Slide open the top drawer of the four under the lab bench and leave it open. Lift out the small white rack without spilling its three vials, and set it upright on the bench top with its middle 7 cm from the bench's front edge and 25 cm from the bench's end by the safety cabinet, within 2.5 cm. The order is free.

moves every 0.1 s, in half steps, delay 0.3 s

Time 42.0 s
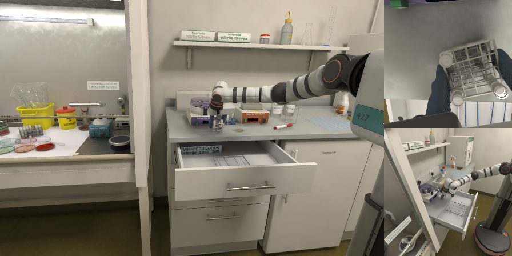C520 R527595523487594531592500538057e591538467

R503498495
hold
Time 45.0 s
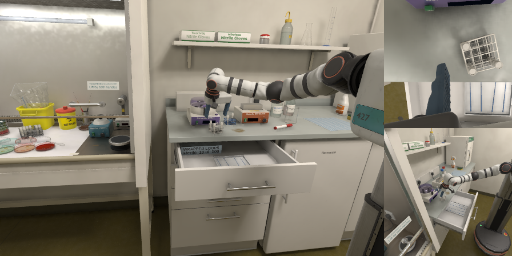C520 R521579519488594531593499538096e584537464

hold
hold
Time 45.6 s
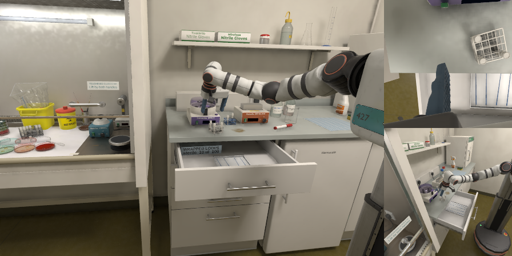C520 R517573515487594531592500538096e580537462

hold
hold
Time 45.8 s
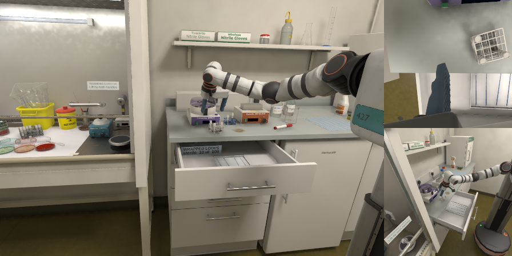C520 R517573515487594531592500538096e580537462

hold
hold
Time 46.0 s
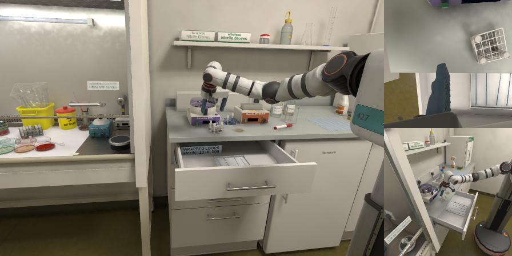C520 R517573515487594531592500538096e580537462

hold
hold
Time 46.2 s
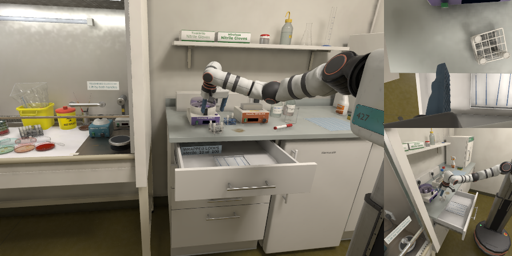C520 R517573515487594531592500538096e580537462

done
